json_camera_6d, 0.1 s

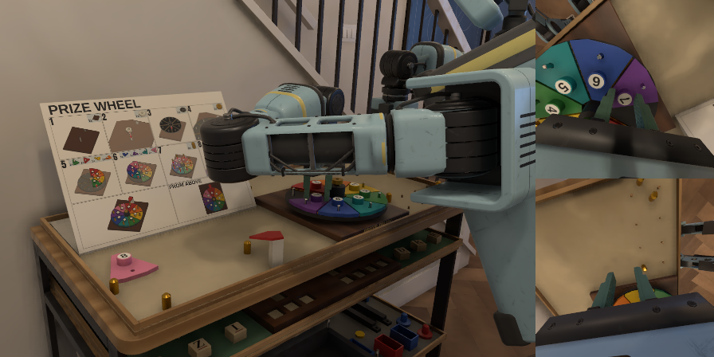R 321 -85 1188, -2 95 30, 63 25 -73, 33. L 111 37 1022, -3 95 31, -100 -6 8, 33. Base. Camera 408, 2 -95 -30
{"right": {"position": [0.321, -0.085, 1.188], "rotation": [0.773, -0.175, 0.610, 0.635, 0.245, -0.733], "gripper": 0.033}, "left": {"position": [0.111, 0.037, 1.022], "rotation": [-0.092, 0.303, -0.949, -0.995, -0.059, 0.078], "gripper": 0.033}, "base": [0.000, 0.000, 0.000]}

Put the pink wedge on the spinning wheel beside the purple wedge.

{"right": {"position": [0.321, -0.085, 1.188], "rotation": [0.772, -0.175, 0.610, 0.635, 0.245, -0.733], "gripper": 0.033}, "left": {"position": [0.111, 0.029, 1.019], "rotation": [-0.092, 0.302, -0.949, -0.995, -0.060, 0.078], "gripper": 0.039}, "base": [0.000, 0.000, 0.000]}
